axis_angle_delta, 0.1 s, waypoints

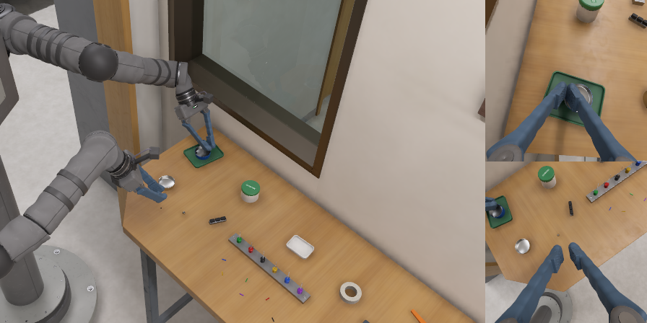R 596 -56 158, 46 29 -84, 53 -85 0, 11. L 654 272 30, 53 -34 -78, -54 -84 0, 0. Camera 935 -990 1386, -9 67 -74, 97 22 8

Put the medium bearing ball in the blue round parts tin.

right position: 0.0 0.0 0.0; rotation: -0.57 0.51 0.64 0.4
left position: 0.0 0.0 -0.2; rotation: 0.10 0.50 -0.86 0.8
